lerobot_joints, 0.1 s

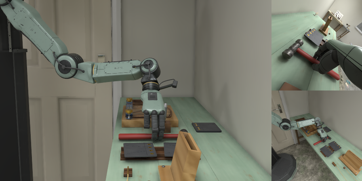R joints -38 37 59 -36 -86 74, 674 322 841, -1 -1 -100, 80 -60 0, 17, tips 19 37 148, 30 73 149, 8 74 149, -14 51 68. Torso joints 664. Base. Camera 1588 -480 1210, -78 60 -16, 61 79 0
{"j1.pos": -38.2, "j2.pos": 36.8, "j3.pos": 58.7, "j4.pos": -35.8, "j5.pos": -86.0, "j6.pos": 74.3, "grip.pos": 15, "thumb_x.pos": 19.1, "thumb_y.pos": 37.1, "thumb_z.pos": 148.3, "index_x.pos": 30.1, "index_y.pos": 73.1, "index_z.pos": 149.5, "middle_x.pos": 8.3, "middle_y.pos": 73.6, "middle_z.pos": 149.2, "ring_x.pos": -13.9, "ring_y.pos": 50.8, "ring_z.pos": 67.9, "t1.pos": 664.1, "forward.pos": 0.0, "left.pos": 0.0, "turn_left.pos": 0.0}

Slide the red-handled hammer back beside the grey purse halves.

{"j1.pos": -38.3, "j2.pos": 38.1, "j3.pos": 56.5, "j4.pos": -35.5, "j5.pos": -84.8, "j6.pos": 74.9, "grip.pos": 2, "thumb_x.pos": 21.4, "thumb_y.pos": 54.9, "thumb_z.pos": 143.2, "index_x.pos": 29.0, "index_y.pos": 64.6, "index_z.pos": 146.6, "middle_x.pos": 7.8, "middle_y.pos": 65.4, "middle_z.pos": 145.9, "ring_x.pos": -13.9, "ring_y.pos": 50.8, "ring_z.pos": 67.8, "t1.pos": 664.1, "forward.pos": -0.2, "left.pos": 0.0, "turn_left.pos": 0.0}
